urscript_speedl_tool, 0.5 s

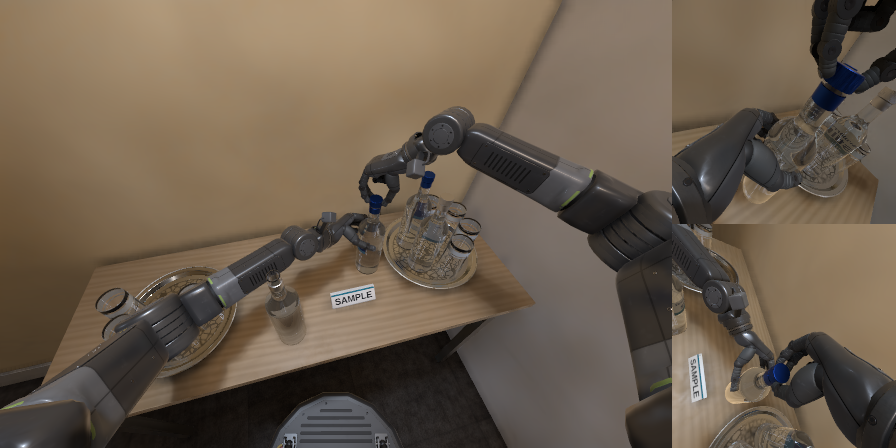R 99 409 455, 0 100 0, -86 0 51, 24, tips 14 27 124, 24 67 125, 5 65 124, -10 41 59, -21 40 53. L 100 549 456, 87 48 -9, -10 1 -99, 65, tips 15 -6 124, 22 -86 125, 5 -86 125, -11 -87 121, -27 -83 109. Base. Head 0 47. Camera 700, 0 74 67, 100 0 0

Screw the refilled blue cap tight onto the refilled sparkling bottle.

speedl(in_tool([0.000, 0.001, 0.000, 0.00, 0.00, 1.70]), a=5) # right
rq_move(234) # right
set_thumb([0.002, 0.020, -0.012]) # right
set_index([-0.002, -0.010, -0.004]) # right
set_middle([0.000, -0.008, -0.004]) # right
set_ring([0.000, 0.003, -0.005]) # right
set_little([-0.001, 0.003, -0.004]) # right
speedl(in_tool([0.000, 0.000, 0.000, 0.00, 0.00, 0.00]), a=5) # left
rq_move(121) # left
set_thumb([0.002, 0.000, 0.001]) # left
set_index([0.000, 0.000, 0.000]) # left
set_middle([0.000, 0.000, 0.000]) # left
set_ring([0.000, 0.000, 0.000]) # left
set_little([0.000, 0.000, 0.000]) # left
set_base([0.000, 0.000, 0.000])
set_head([0.00, 0.00])
